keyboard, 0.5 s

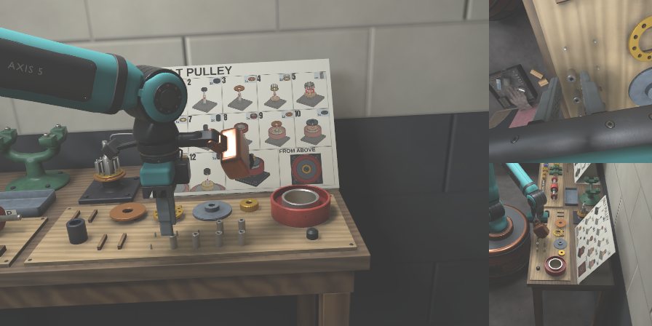R -149 368 684, 0 100 0, -1 0 100, 27. Camera 418, -2 36 93, 100 5 0

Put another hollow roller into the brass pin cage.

> f14 s1
